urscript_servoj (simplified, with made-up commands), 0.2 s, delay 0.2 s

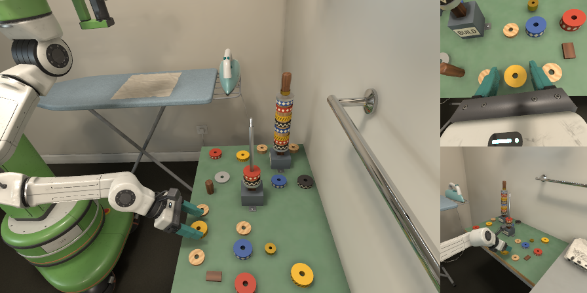R joints 106 64 -124 114 28 -31 -148, 757 -270 41, 72 7 -69, 10 -100 0, 64. Torso joints 385. Base. Camera 904 -669 640, -11 78 -62, 99 7 -9
servoj([1.8509, 1.1220, -2.1607, 1.9927, 0.4888, -0.5375, -2.5900])
rq_move(80)
set_torso([0.385])
set_base([0.000, 0.000, 0.0000])

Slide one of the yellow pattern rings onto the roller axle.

servoj([1.8451, 1.0890, -2.1777, 1.9463, 0.4667, -0.5201, -2.5922])
rq_move(189)
set_base([0.000, 0.000, 0.0004])
